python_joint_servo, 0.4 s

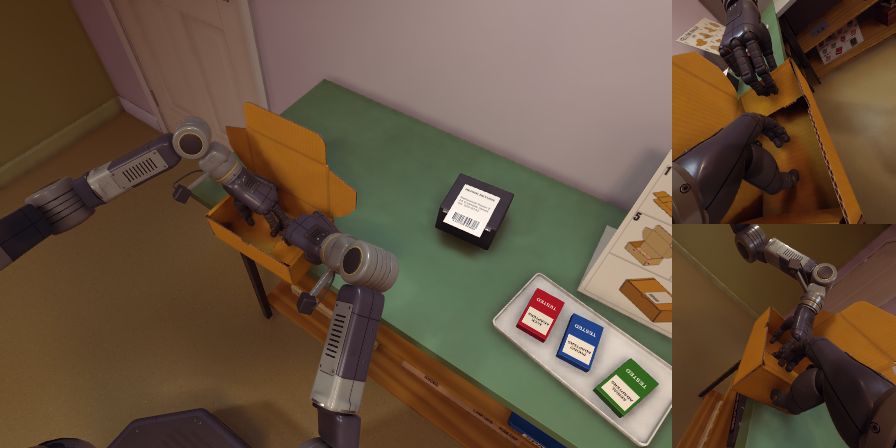R joints 39 60 -53 77 95 -77 -62, 557 -106 880, 20 33 -92, 10 93 35, 37, tips 15 25 124, 23 76 126, 6 76 125, -10 40 66, -21 39 60. L joints 19 69 -59 65 80 -78 -41, 576 26 837, 3 1 -100, -23 97 0, 44, tips 15 -18 124, 24 -77 125, 6 -76 125, -10 -40 66, -21 -39 59. Torso joints 441. Base. Camera 224 -458 1598, 47 37 -80, 59 -81 -3
right.servo_j([0.682, 1.052, -0.923, 1.342, 1.666, -1.341, -1.081])
right.gripper.move(0.037)
right.move_thumb(0.015, 0.025, 0.124)
right.move_index(0.023, 0.076, 0.126)
right.move_middle(0.006, 0.076, 0.125)
right.move_ring(-0.010, 0.040, 0.066)
right.move_little(-0.021, 0.039, 0.060)
left.servo_j([0.330, 1.211, -1.023, 1.136, 1.389, -1.356, -0.716])
left.gripper.move(0.044)
left.move_thumb(0.015, -0.018, 0.124)
left.move_index(0.024, -0.077, 0.125)
left.move_middle(0.006, -0.076, 0.125)
left.move_ring(-0.010, -0.040, 0.066)
left.move_little(-0.021, -0.039, 0.059)
torso.move(0.441)
base.move(0.000, 0.000, 0.000)

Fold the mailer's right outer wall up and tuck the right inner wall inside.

right.servo_j([0.655, 1.081, -0.941, 1.300, 1.655, -1.378, -1.138])
right.gripper.move(0.026)
right.move_thumb(0.016, 0.031, 0.123)
right.move_index(0.023, 0.071, 0.125)
right.move_middle(0.006, 0.072, 0.124)
right.move_ring(-0.010, 0.040, 0.063)
right.move_little(-0.021, 0.039, 0.057)
left.servo_j([0.322, 1.202, -1.039, 1.123, 1.373, -1.347, -0.721])
left.gripper.move(0.045)
left.move_thumb(0.015, -0.021, 0.125)
left.move_index(0.024, -0.085, 0.127)
left.move_ring(-0.010, -0.041, 0.066)
torso.move(0.440)
